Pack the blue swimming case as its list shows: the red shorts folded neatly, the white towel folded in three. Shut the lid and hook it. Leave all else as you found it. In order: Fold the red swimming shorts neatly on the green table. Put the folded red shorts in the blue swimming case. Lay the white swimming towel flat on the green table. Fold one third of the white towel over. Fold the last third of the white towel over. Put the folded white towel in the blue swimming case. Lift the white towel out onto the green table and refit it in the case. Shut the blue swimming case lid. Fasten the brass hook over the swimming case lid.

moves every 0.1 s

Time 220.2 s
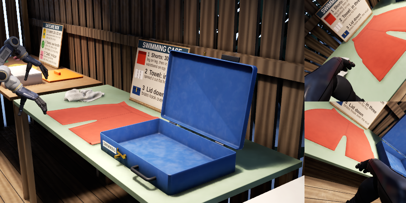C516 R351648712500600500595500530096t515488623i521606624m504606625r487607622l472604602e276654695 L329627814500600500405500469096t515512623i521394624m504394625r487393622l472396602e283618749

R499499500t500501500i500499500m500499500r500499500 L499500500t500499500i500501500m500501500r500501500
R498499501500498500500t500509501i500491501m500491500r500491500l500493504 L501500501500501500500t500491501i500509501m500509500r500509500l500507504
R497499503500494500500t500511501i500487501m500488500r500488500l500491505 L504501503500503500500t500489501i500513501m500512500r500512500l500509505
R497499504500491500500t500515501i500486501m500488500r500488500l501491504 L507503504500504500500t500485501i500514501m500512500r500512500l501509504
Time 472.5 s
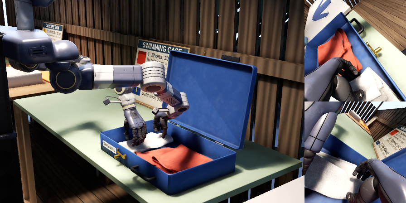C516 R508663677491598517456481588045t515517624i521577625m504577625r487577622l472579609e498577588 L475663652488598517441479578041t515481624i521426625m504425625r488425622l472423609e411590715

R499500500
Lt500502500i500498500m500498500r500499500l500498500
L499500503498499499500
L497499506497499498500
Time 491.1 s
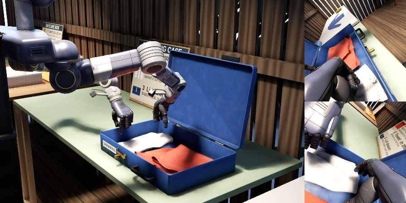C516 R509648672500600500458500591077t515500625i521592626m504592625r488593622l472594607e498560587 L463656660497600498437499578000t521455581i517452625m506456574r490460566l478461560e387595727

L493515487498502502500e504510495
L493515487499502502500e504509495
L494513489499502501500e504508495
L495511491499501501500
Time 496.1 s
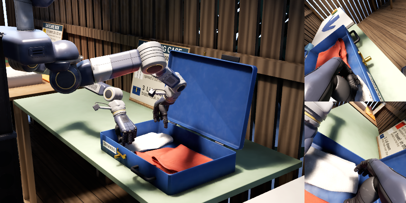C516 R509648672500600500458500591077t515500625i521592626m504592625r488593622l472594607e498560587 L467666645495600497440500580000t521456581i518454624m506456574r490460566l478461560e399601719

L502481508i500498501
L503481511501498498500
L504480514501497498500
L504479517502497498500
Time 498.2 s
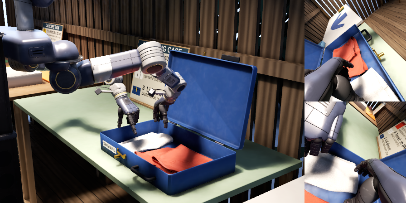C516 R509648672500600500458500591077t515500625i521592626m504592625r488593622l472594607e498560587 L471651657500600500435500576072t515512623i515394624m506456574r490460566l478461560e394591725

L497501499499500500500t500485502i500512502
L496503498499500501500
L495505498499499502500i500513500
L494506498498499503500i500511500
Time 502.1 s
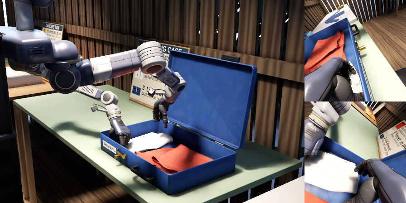C516 R509648672500600500458500591077t515500625i521592626m504592625r488593622l472594607e498560587 L458674653484597485432500573035t515487625i515419625m506456574r490460566l479461560e386608721

L500502499t499509499i499490499
hold
L500501499t499511499i500489499e503498500
L500501499t499510499i500491499
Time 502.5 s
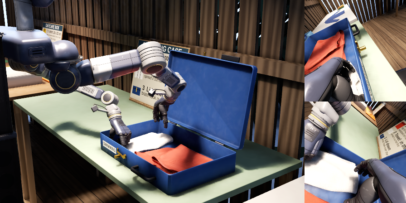C516 R509648672500600500458500591077t515500625i521592626m504592625r488593622l472594607e498560587 L459674653484597485432500573042t515492624i514412625m506456574r490460566l479461560e387608721

Lt499512499i500490499
L499501499t499512500i500492500
Lt499512499i500493500
L499501499t499510499i501495500
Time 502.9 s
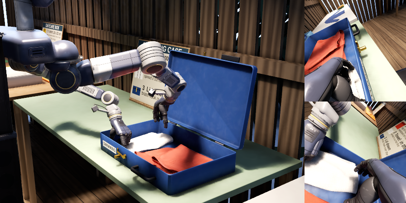C516 R509648672500600500458500591077t515500625i521592626m504592625r488593622l472594607e498560587 L459674653484597485432500573060t515504624i515403625m506456574r490460566l479461560e387607721

hold
L500500498t499505500i500497500
Lt500502500
L500500497
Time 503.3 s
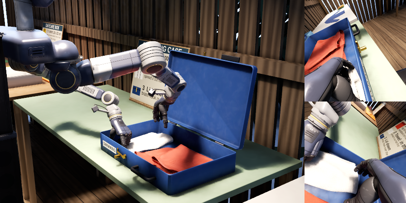C516 R509648672500600500458500591077t515500625i521592626m504592625r488593622l472594607e498560587 L459674653484597485432500573066t514509623i515401625m506456574r490460566l479461560e387608721

L500500498501500501500t500497501i500501501
L499500498t501489503i500508502m500500499r500500499l500500499
Lt501482503i500515502m500500497r500500497l501500497
L499501499t501477502i501522501
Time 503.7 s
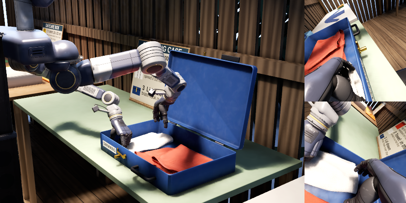C516 R509648672500600500458500591077t515500625i521592626m504592625r488593622l472594607e498560587 L460674652483597485431499573057t515502625i515405626m506456573r490460565l479461559e388607721

Lt501474500i501527500m500500497r500500497
Lt501481500i501519500m500500497r500500497l501500497
Lt500491499i500509499m500500497
Lt501488497i501513497m500500497r500500497
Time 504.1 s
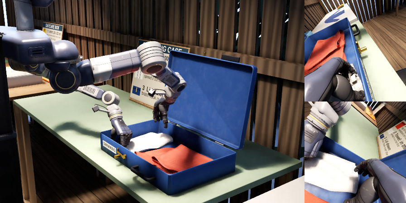C516 R509648672500600500458500591077t515500625i521592626m504592625r488593622l472594607e498560587 L460674652483597485432499573028t516483626i516424627m506456569r490460561l479461555e389607721

Lt500485496i500515496m500500497r500500497l500500498
Lt500489498i500511498m500500497l500500498
Lt500497500i500503500r500499498l500499499
Lr499498500
Lt500501500m500500502r500499501l500499501
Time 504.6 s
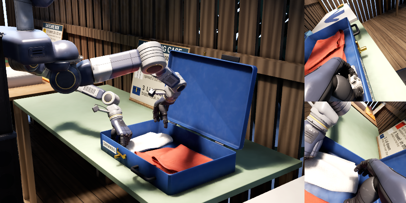C516 R509648672500600500458500591077t515500625i521592626m504592625r488593622l472594607e498560587 L460674652483597485432499573013t516474624i516434625m506456565r490459559l479460553e389607721

Lm500500503r500500503l500500502
Li499500500m500500504l500500503
Lm500500503r500500503
Lm500500503l500500502
Lr500500502
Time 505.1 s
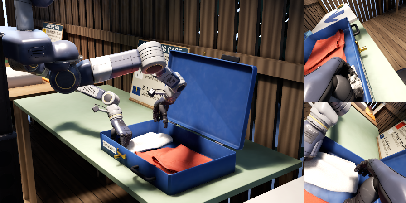C516 R509648672500600500458500591077t515500625i521592626m504592625r488593622l472594607e498560587 L460674652483597485432499573014t515474624i515434625m506457570r490459562l478460556e389607721

Li500499500m500500502l501501501
Lt500500501m500500502l501501501
Lt500501501r500501501
Lt500504501i500496501m500500502r500501501l500500501
Lt500507501i500492501m500500502r500500502l500500502
Lt499509500i499490500
Lt499508500i499490500m500499502
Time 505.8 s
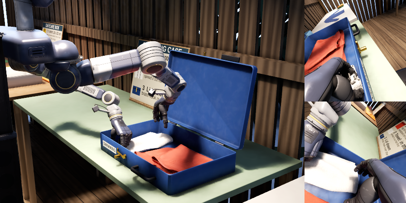C516 R509648672500600500458500591077t515500625i521592626m504592625r488593622l472594607e498560587 L460674652483597485432499573021t515479625i516430625m506457573r490459565l479461559e389607721

Lt499506499i499491500
Lt500503500i499493501
Lt500501500i499493501
Lt500501500i499491500
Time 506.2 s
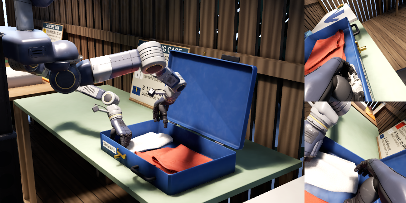C516 R509648672500600500458500591077t515500625i521592626m504592625r488593622l472594607e498560587 L459674652483597485432499573029t515484624i515425625m506456575r490459566l479461559e388607721

Li499490500
hold
hold
L499500499t500503500i500491500
hold
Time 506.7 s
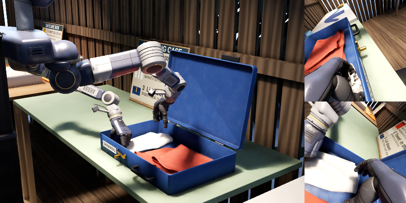C516 R509648672500600500458500591077t515500625i521592626m504592625r488593622l472594607e498560587 L459674652483597485432499573034t515486624i515418625m506456575r490459566l479461559e388607721

Li500492500
hold
Lt500502500i500493500
L499500499
Lt500504500i500491500
hold
L499500499t500505500i500492499
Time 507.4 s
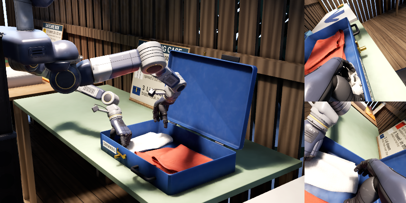C516 R509648672500600500458500591077t515500625i521592626m504592625r488593622l472594607e498560587 L459674652483597485432499573041t515490624i515412625m506456575r490459566l479461559e388607721

Li500493499
L499500500t500505500i500492499
Lt500503500
L499500499
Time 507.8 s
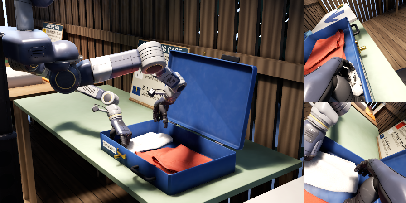C516 R509648672500600500458500591077t515500625i521592626m504592625r488593622l472594607e498560587 L459674653483597485432499573050t515496624i515406625m506456575r490459566l479461559e388607721

L499500499500500499500i500498500
Li500499500
Li500501500
Lt500497500i500503500
Lt500492500i500508501m500500498r500500499l500500499
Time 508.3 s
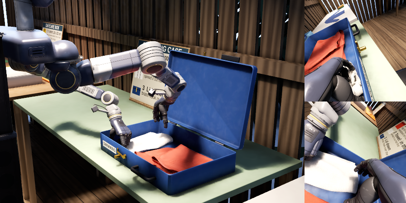C516 R509648672500600500458500591077t515500625i521592626m504592625r488593622l472594607e498560587 L459674653484598485432500573051t515496624i515405625m506456575r490459566l479461559e387608721

Lt501488500i500512501m500500497r500500497l501500497
Lt500492500i500510501
Lm500500497r500500497
Lm500500497r500500497l500500498
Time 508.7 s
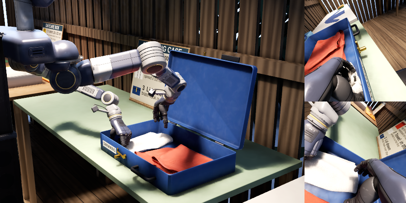C516 R509648672500600500458500591077t515500625i521592626m504592625r488593622l472594607e498560587 L459674652484598485432500573036t515486624i515413626m506456571r491459563l479461557e387608721

Lt500501500
Lt500505501i499500500m500500501r499500500l500500501
L499500499t500510500i500497499m500501504r499500503l500500503
L500500498t500515500i500491500m500500505r500500504
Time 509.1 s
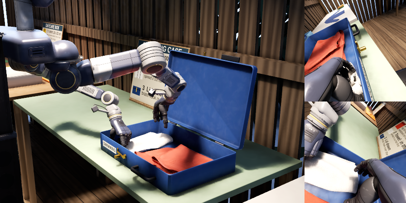C516 R509648672500600500458500591077t515500625i521592626m504592625r488593622l472594607e498560587 L459674652484598485432500573043t515492625i515412625m506457572r490460563l479461557e387608721

Lt500509500i500494500m500500503l500500503
L501500498t500510500i500488500r500500502
Li500490499r500500502
L501500498500500501500t500507499i500487497
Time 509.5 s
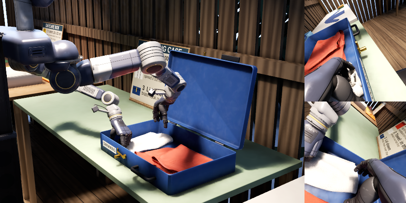C516 R509648672500600500458500591077t515500625i521592626m504592625r488593622l472594607e498560587 L460674652484598485432500573061t515504625i515401626m506456574r490460566l479461560e388608721

Lt500505499i500489496
L500500499
L500500499501500500500t500502500
Li500498499
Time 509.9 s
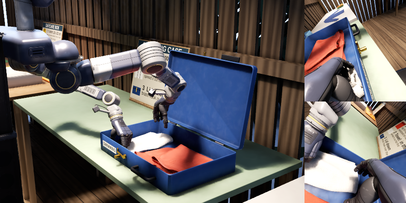C516 R509648672500600500458500591077t515500625i521592626m504592625r488593622l472594607e498560587 L460675652483598486432499573068t515509624i515396624m506456574r490460566l479461560e389607720

L500499499i500501500
L500497499i500501500
L500494499
L500489500501500499500
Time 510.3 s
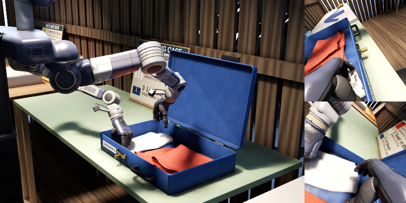C516 R509648672500600500458500591077t515500625i521592626m504592625r488593622l472594607e498560587 L461673651483598486432499573065t515509624i515401626m506456574r490460566l479461560e390607721

L500484500501500498500
L500481501501500498500e502488505
L501481501502500498500e504486505
L503482502502500498500e504488504
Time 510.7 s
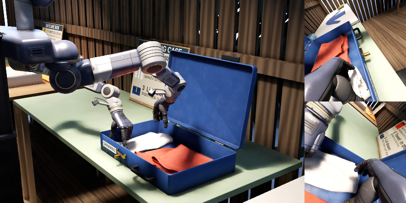C516 R509648672500600500458500591077t515500625i521592626m504592625r488593622l472594607e498560587 L461665652486598489432499573065t515509624i515402626m506456574r490460566l479461560e390602723

L504483502502500498500
L506483504502500497500
L507482505503501496500
L509483506504500496500
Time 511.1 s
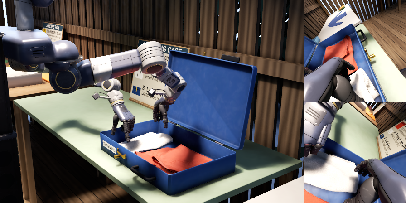C516 R509648672500600500458500591077t515500625i521592626m504592625r488593622l472594607e498560587 L465657655491599493432499573065t515509624i515402626m506456574r490460566l479461560e391597724

L511483507504500496500
L512482508504500495500
L511484508503500495500e504488502
L505492504e503492501
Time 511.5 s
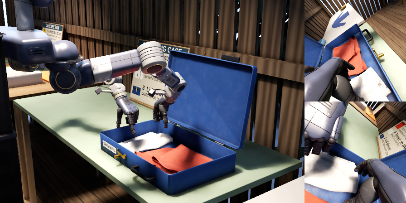C516 R509648672500600500458500591077t515500625i521592626m504592625r488593622l472594607e498560587 L470651658497600498432500573065t515509624i515402626m506456574r490460566l479461560e393592725

Le502499499
hold
hold
Li500496499
Lt500501500i501495499m499500508r500501502
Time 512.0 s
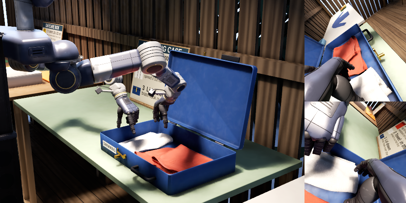C516 R509648672500600500458500591077t515500625i521592626m504592625r488593622l472594607e498560587 L470651658497600498432500573066t515509624i515400626m506456574r490460566l479461560e393592725

Lt500502500i503495499m498492528r500502518l501502510
Lt500503499i505495499m498466546r497481546l500495533
Lm498443541r496448553l496466547
Lm499453523r496434535l492437533
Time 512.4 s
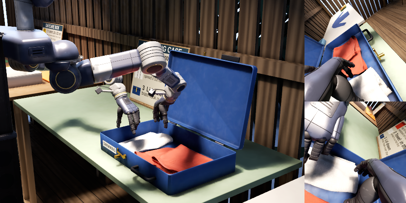C516 R509648672500600500458500591077t515500625i521592626m504592625r488593622l472594607e498560587 L470651658497600498432500573091t515512623i520395624m504416624r487430620l477445603e393592725

Li501499500m501472505r500450510
Lm500486500r501481499l497466494
Lr501493498l499487494
Ll500494497
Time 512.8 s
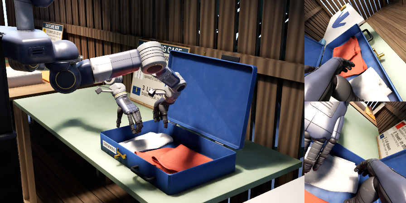C516 R509648672500600500458500591077t515500625i521592626m504592625r488593622l472594607e498560587 L470651658497600498432500573096t515512623i521394624m504395626r487395622l472398604e393592725

hold
hold
R499501500501500500500t500505500i500495500m500493500r500493500l500494502 L501501499501500500500t500489501i500510501m500506499r500507500l500505503
R500503500t500511500i500490500m500488500r500488500l500489502 L502502498502501501500t500484501i500515501m500512499r500513500l501509504
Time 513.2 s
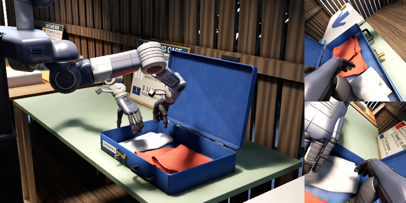C516 R509649672500600501458499591072t515503625i521590626m504589625r488590622l472591609e498560587 L471651658497600499432499573093t515506624i521400625m504397625r487398621l472398604e394592725

R500504500501500500500i500490500m500488500r500488500 L503503498502501501500t500485501i500514501m500512500r500513500l501508504
R500505501502499501500t500510500i500490500m500490500r500490500 L503504498502501501500t500488500i500511500m500513500r500512500l501508503
R500506501502499501500t500508500i500496500m500495500r500495500l500496500 L503505498502501501500t500487500i500512500m500513500r500513500l500509503
R499506501502499501500t500503500i500495500m500497500r500496500l500496500 L504505497502501501500t500487500i500511500m500512500r500513500l500516502
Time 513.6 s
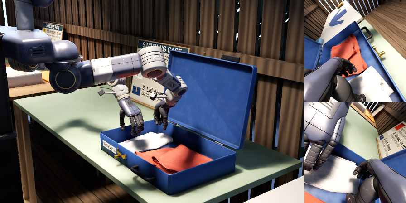C516 R509652673498600503457497590048t515515625i521579626m504577625r488578622l472582609e498564587 L473653658495600502433496574058t515489624i521417626m504414625r487415621l473410608e397591724

R500506501503500501500t500503500 L504506497502502501500t500495500i500510500m500512500r500511500l500509501
R500507501503500501500m500498500 L504506497503502501500t500497500i500505500m500505500r500505500l500506500
R500507501502499501500t501509499i500495499m500497500 L505506496503501501500t500498500i500503500m500505500r500503500l500503500
R500508501502499501500t500501500i500500499m500499500 L505506497503501501500
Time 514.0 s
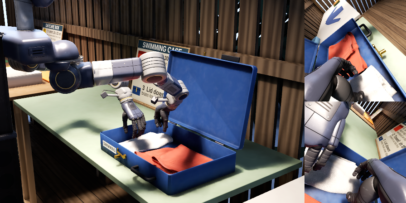C516 R510654673497600506456493590043t515518625i521576626m504575625r488577622l472579609e499568586 L475656656493600505435492576046t515484624i521424626m504422625r487422621l473419609e402591721

R500508501503499501500m500501500 L505506497502502501500t500495499i500504499
R500508501503499501500i500502500 L505506497502502501500t500499500i501500500r500501500
R500507501502500501500 L505506497503501501500i500499500
R499508501502500501500 L505507497503501502500
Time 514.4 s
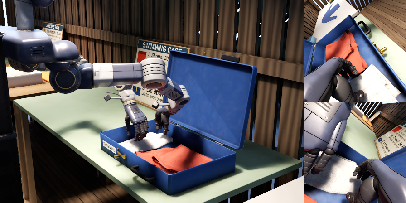C516 R510658674495599510456489589044t515517625i521576625m504576625r488577622l472579609e499573586 L477659655491599509437488577042t515482624i521425625m504424625r487423621l473421609e406592718

R499507501503499501500 L505506497503502502500
R499507501503499501500 L504505497
R501507501502499501500 L504505497502501501500
R499507502502499501500 L504506498503501501500
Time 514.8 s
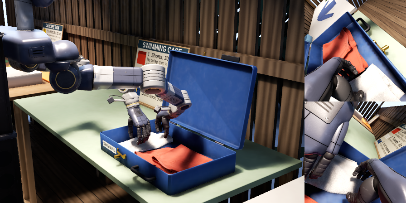C516 R511662675492599514454484588044t515517625i521576625m504576625r488577622l472579609e499579586 L480662654489598513439482578043t515482624i521424625m504424625r487424621l473421609e410592715

R499505502 L503505497
R499505501502500500500 L503504498502501500500
R499504501502500500500 L503503498502502501500
R499503500501500501500 L502503499
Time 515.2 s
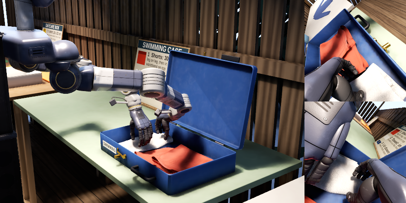C516 R511665676492598516454482587044t515517625i521576625m504576625r488577622l472579609e498582587 L482664654488598517441479578043t515482624i521424625m504424625r487424621l473421609e413592712

R499501500
R499500500
L499499500
hold
Rt500496500i500504500m500504500r500504500l500503500 L499500499t500503500i500497500m500497500r500497500l500497500
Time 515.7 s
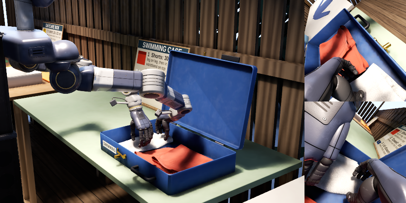C516 R511665676491598516454481587044t515517625i521576625m504576625r488577622l472579609e498583587 L482664654488598517441479578043t515482624i521424625m504424625r487424621l473421609e414593711

R499502500 L499502500
R499505501l500503500 L498505501t500503500m500497500r500497500e501500499
R498507501 L498508501
R497509501 L498509501
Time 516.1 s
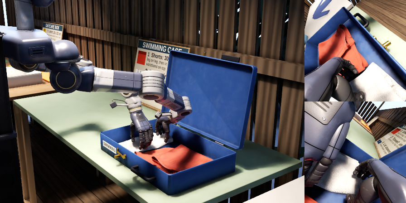C516 R511667676491598516454481587051t515514625i521580625m504580625r488580622l472583609e498585588 L482667654488598517441479578049t515485624i521421625m504421625r487421621l473418609e414593711

R497510501500500499500 L497510502
R498509501 L498510502499500499500
R498509501 L498510502
R498509501499500500500 L498509502
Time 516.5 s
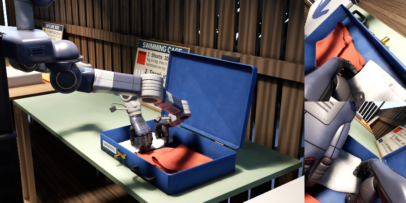C516 R510672677492598516454482587052t515513625i521580625m504580625r488581622l472583609e497588589 L481672655488598516441481578050t515486624i521421625m504421625r487420621l473418609e412596711

R498508501 L498508501
R498507500 L498507500
L499504500
hold
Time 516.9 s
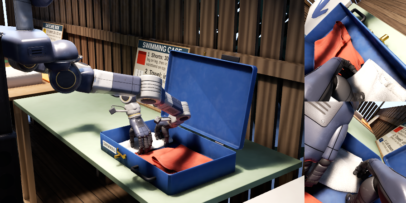C516 R510673677492598516454482587051t515514625i521580625m504579625r488580622l472583609e496589591 L481674655489598516441481579050t515486624i521422625m504421625r487420621l473418609e412598711

Rr499501500 Li501499500
Rm500502501
Rt500504500i500496501m500497501r499497500l500497500 Lt500495500i500502500m500504500r500504500l500504500
R498505500t501508499i500497500m500499500r500494500l500494500 L499501501t501489499i500505500m500502500r500506500l500506500
R497505501501500500500t501516497i500493499m500497499 L498501502t502478496i500510499m500505499
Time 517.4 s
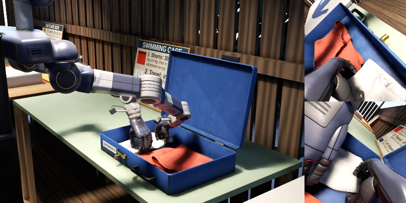C516 R510673677492598516454482587050t515514624i521579626m504579625r487578621l472580609e496589591 L481674655489598515441481579045t515483624i521423625m504423625r487423621l473422609e412598711

Rt502525495i500488498m500494498r500496500l500496500 L498501502501500501500t502471492i500516497m500507498r500505500l500504500
R498504501501500501500t502523495i500487498m500493499r500497500l500497500 L498501502t502475493i500515497m500509498r500505500l500504500
R498503500t502520494i500485497m500492499r500497501l500496500 L499500501501500500500t501483495i499512498m500508499r500506500l500506500
R498503499500499500500t501514496i500486497m500492499r500496501l500494500 L498500500i500508499m500507500r500506500l500507500
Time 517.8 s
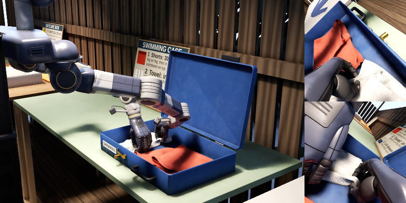C516 R509674678491598518454480587014t517541619i521568624m504572624r488571621l472574609e496591591 L481674656488598517441479578009t517458619i521437623m504432623r487431622l472429609e412598711

R499503499501499500500i500488497m500492499r500496501l501494500 L498500500501500501500t500495499r500506500l500506500
R499503499501500501500t500508498i500489498m500492499r500496500l501495500 L498500501t500496499m500504500r500506500l500506500
Rt501509497i499489498m500492499r500496500l500496500 L498500501501500501500t500497500i500506499r500505500
R499503499500500500500m500492499r500496500l500496500 L498501501501500501500t500495499i500507499m500503500r500504500l500504500
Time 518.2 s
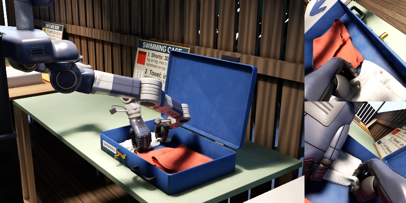C516 R509674679489597520454477586009t516543619i521565624m504568624r488566622l472568610e495592591 L481674656487597518441478578007t517459620i521438624m504436624r487436622l472436609e412597711

R499504499500500500500t501511496i499488497m500492499r500496500l500496500 L498501501501500501500t500492498i499509498m500504500r500504500
R499504499500500501500i500488497m500492499r500496500 L497501501501500501500t501489496i499510497m501505499l500502500
R499504499501500501500t502512495m501492498r500496500l500498500 L497501501501500501500t501486494i499512496m501505498r500504499l500502500
Rt502513495i500488497m501491498r500496500l500498500 L498501501501500501500t502485494i500513496m500505499l500502500
